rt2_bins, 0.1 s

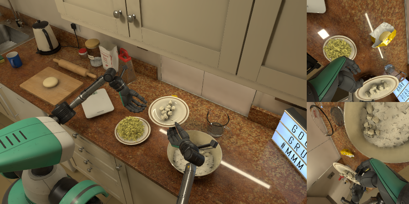R 577 -283 209, 53 80 27, 22 17 -96, 1, tips 17 54 121, 22 69 125, 4 70 125, -12 67 122, -28 69 109. L 609 -76 196, 17 -95 -25, 0 -26 97, 21, tips 16 -31 123, 21 -67 125, 4 -68 125, -12 -70 122, -28 -72 109. Camera -68 -662 1082, 56 44 -70, 58 -81 -4

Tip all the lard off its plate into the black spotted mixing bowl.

0 128 128 128 128 128 128 255 128 128 128 128 128 128 128 128 128 128 128 128 128 128 128 129 121 128 128 127 128 177 128 128 128 128 128 128 128 128 128 128 128 128 128 128 128
